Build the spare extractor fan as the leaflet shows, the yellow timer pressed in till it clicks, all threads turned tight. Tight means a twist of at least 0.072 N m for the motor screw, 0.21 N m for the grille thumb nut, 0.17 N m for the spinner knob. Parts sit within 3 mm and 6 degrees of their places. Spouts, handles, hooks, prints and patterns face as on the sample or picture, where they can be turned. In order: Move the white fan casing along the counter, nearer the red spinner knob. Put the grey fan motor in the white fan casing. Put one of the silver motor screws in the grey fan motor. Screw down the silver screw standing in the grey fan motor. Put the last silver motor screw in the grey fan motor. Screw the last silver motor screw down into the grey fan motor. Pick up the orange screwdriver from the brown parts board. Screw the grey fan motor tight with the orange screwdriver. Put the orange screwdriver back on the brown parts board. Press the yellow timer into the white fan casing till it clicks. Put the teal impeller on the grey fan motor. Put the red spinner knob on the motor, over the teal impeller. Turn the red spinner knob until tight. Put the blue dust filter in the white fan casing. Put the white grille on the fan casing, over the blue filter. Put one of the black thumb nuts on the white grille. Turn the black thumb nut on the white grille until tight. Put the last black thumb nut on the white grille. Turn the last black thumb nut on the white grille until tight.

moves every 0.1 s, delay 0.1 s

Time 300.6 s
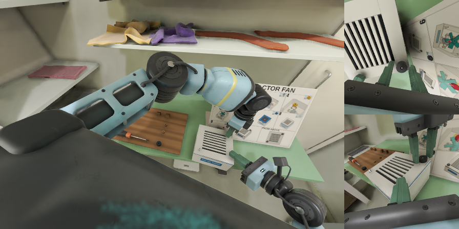C548 R563617300454537581587500549000e585624183 L569616327500600502567498574030e496540313

L500500500
hold
L500500500500503500500
L500500500500514500500
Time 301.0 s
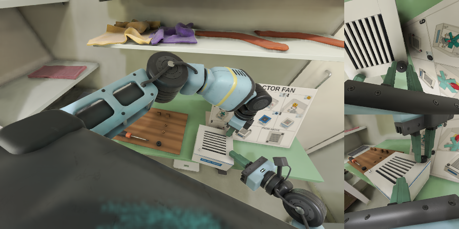C548 R563617300454537581587500549000e585624183 L569615327500600502567498574023e496540313

L500500500500526500490
L500500500500538500500e499502502
L500500500500547500500
L500500500500550500500
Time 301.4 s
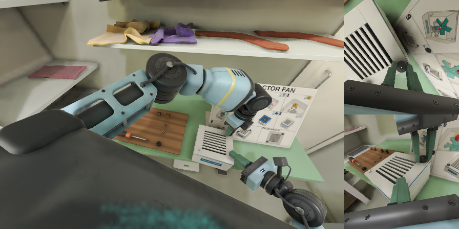C548 R563617300454536581587500549000e585624183 L569615326501600503593498537023e495541314

L500500500500551501500e499503501
L500500500500551501500
L500500500500551501500
L500500500500551501500e500503500
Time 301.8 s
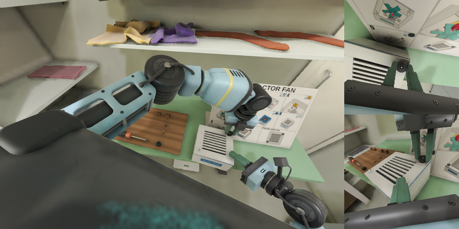C548 R563617299454537581587500549000e584624183 L569615326501600503592500461023e494543315

L500500500500551501500
L500500500500551501500e501502499
L500500500500551501500
L500500500500551501500
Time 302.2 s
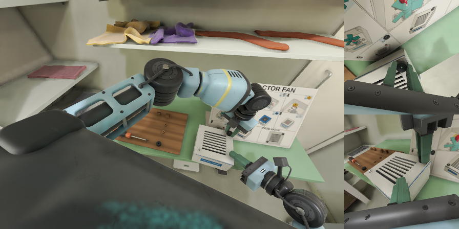C548 R563617300454537581587500549000e585624183 L569615326501600502538502408023e494545315

L500500500500551501500e500502500
L500500500500551500500
L500500500500551500500
L500500500500552500500e500501500
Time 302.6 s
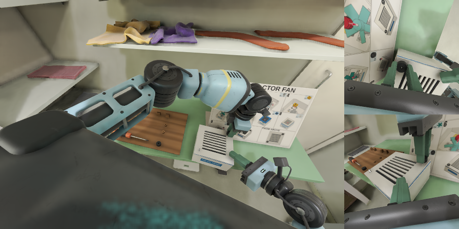C548 R563617299454537581587500549000e584624183 L569615326501600502462502407023e494546316

L500500500500552500500
L500500500500551500500
L500500500500551500500
L500500500500551501500e501500499
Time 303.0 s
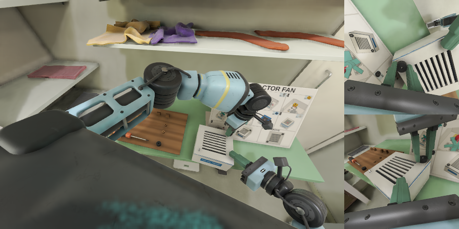C548 R563617300454537581587500549000e584624183 L569615326501600502408502461023e494548316

L500500500500551501500
L500500500500551501500
L500500500500551501500e500501499
L500500500500551501500
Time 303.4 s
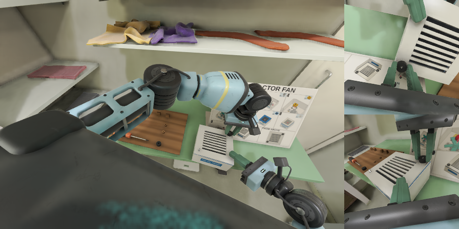C548 R563617299454537581587500549000e585624183 L569615326501600502407500537023e494548316

L500500500501550500500
L500500500501543500500e500500500
L500500500500533501500
L500500500500518501500
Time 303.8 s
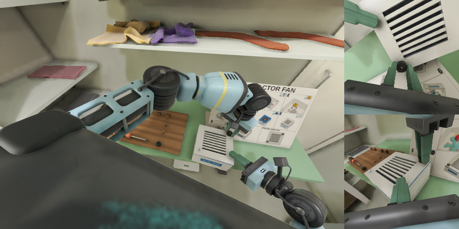C548 R563617300454537581587500549000e585624183 L569616326501600502452499588023e494549316

hold
hold
hold
L500500500501500500500
L500500500501500500513
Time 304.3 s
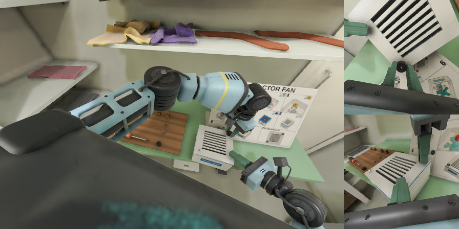C548 R563617300454537581587500549000e585624183 L569616326500600502461498592023e494549316

R500504500
R500505500 L500500500500493500500
L500500501500481500500
L501500501500468500500e501497500
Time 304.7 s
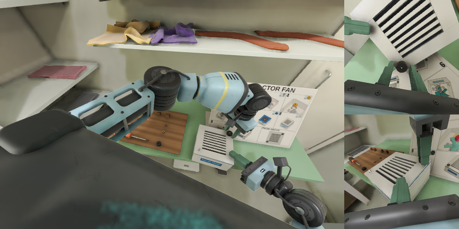C548 R563617300454536581587500549000e585624183 L569616326500600502443499582036e494549316

L501500501500457500500
L500500501501451500500
L500500500501449500500e500497500
L500500500500449500500
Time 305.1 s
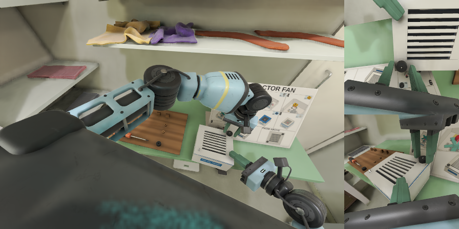C548 R563617300454536581587500549000e584624183 L569615326500600502405500532036e494548316

L501500500500449499500e500497499
L500500501500449500500
L500500501500449500500
L500502500500449500500e501497500
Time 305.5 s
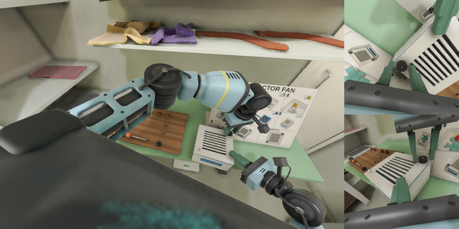C548 R563617300454536581587500549000e585624183 L569616327501600502415502448036e494548316

L500500500500449500500
L501499500500449500500
L500499501500450499500e500496500
L500500501500450499500
